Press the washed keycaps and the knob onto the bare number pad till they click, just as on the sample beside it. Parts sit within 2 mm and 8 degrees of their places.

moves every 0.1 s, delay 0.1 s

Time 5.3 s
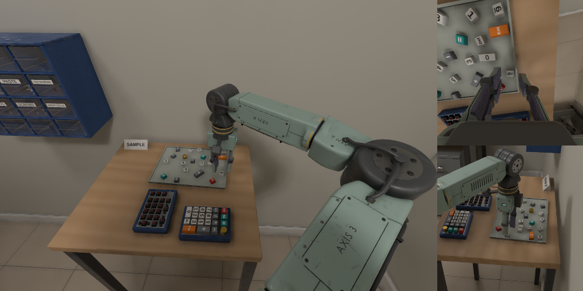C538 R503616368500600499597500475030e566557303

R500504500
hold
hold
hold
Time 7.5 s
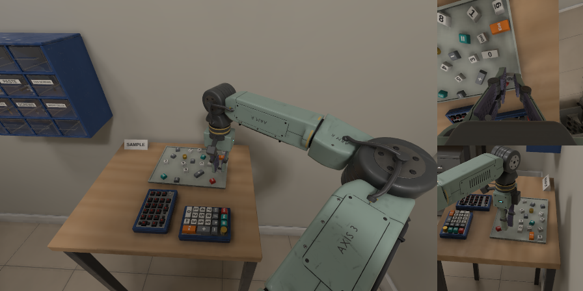C538 R500613365500600500594500466015e566556303

R453491466499539500500e487490510
R450497463500542501500e484495514
R448500462500544501500e483500518
R450500462499544501500e479504522
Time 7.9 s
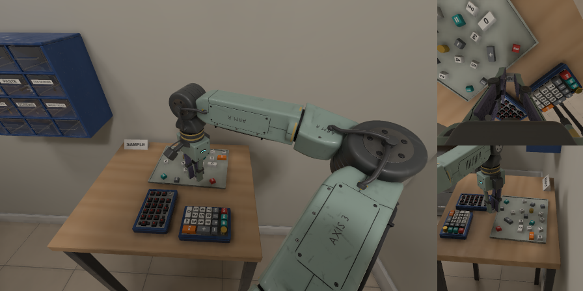C538 R478609349500600501555500417015e558550308

R451502463499543501500e475502523
R454503466499541500500e473501523
R465503474500531500500e477503519
R477504484500520501500e485505513
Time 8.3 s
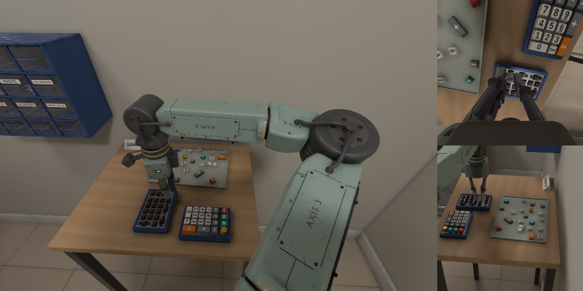C538 R460610336501600500504500400015e548551317

R489504492500510501500
R496503498
R499502500500501500500
hold
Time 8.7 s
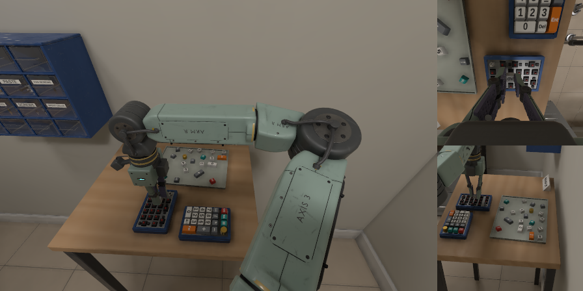C538 R457612333500600500495500400015e546551319

hold
hold
R501505499
R500510499
R500511499
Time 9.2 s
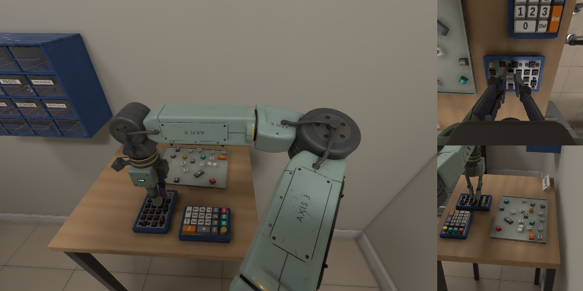C538 R457614333500600500495500400015e546552319

R500508499
R500508500
R500510500
R500511500
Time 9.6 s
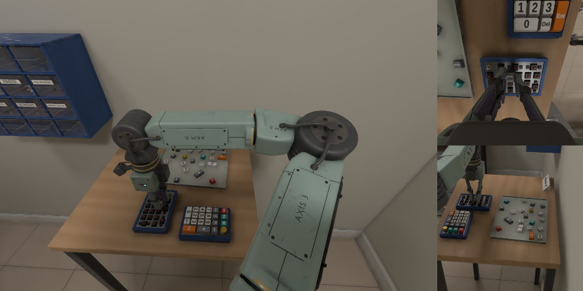C538 R457616333500600500495500400015e546553320

R500512501
R500507501
R500502501
R500501500
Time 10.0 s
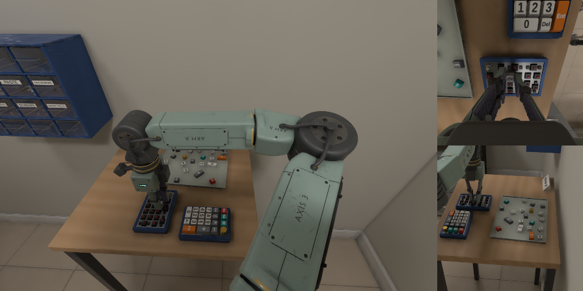C538 R457616333500600500495500400015e546553319

R499500500500500501500
hold
hold
R499500501500500500510
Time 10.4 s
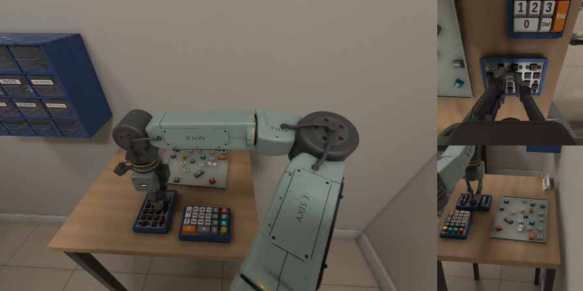C538 R457616333500600500495500400015e546553319

R499500501500500500505
hold
hold
R501499500
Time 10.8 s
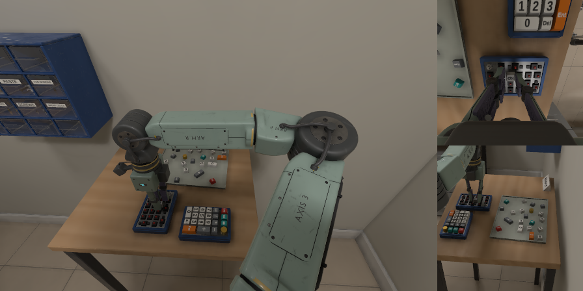C538 R456616333500600500495500400020e546553319

R501496500
R502491503
R504488509500502500500
R511488521500505500500
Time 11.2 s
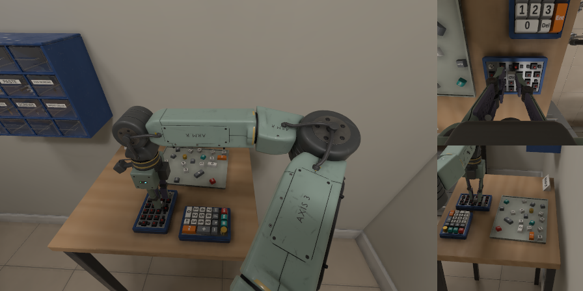C538 R457613335500600500494500400020e547552318

R519490537500508500500
R525493551500511500500
R529497559500512500500
R531500562500513500500
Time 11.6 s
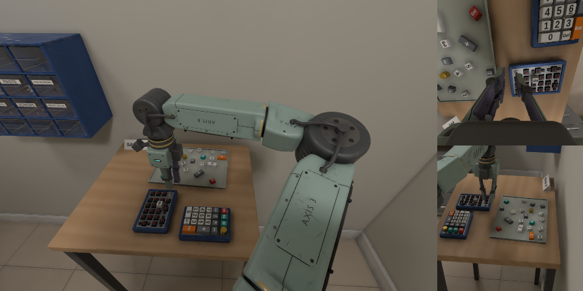C538 R465610350500600500482500402020e549552317

R531501563500513500500
R531502563501513499500
R529506559501512499500
R525510552501511500500
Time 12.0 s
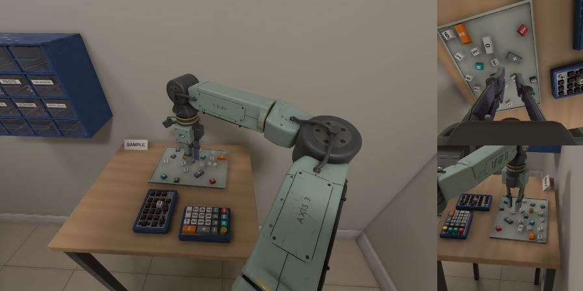C538 R480611379500600499462499407020e547556320

R519513539501508500500
R512513525501505499500
R505511512
R500509504501501500500
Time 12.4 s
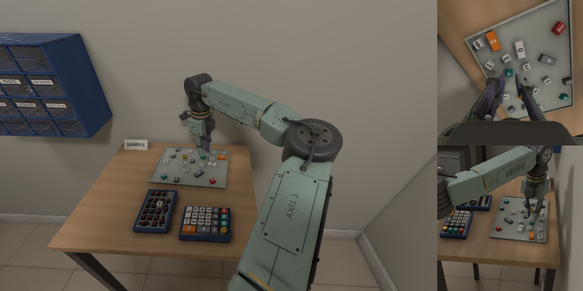C538 R485615390500600499455499411020e544559322

R500506501
R500503500
hold
hold
